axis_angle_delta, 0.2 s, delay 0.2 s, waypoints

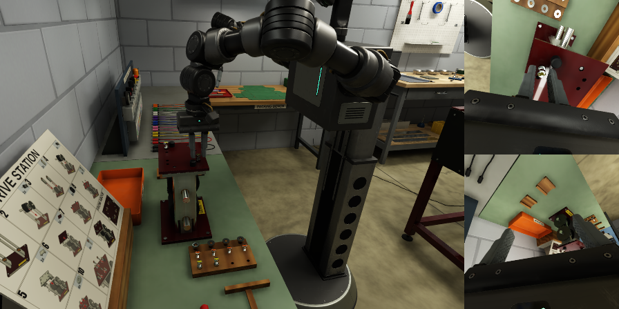R 454 -334 1122, 25 40 -88, -85 53 0, 100. L 565 203 1036, 0 0 -100, 100 8 0, 21. Camera 667 950 1394, -24 -87 -43, -97 24 4

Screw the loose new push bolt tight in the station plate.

right position: 0.0 -0.1 0.0
left position: 0.0 -0.1 0.0; rotation: 0.00 0.00 1.00 21.0; gripper: 0.6
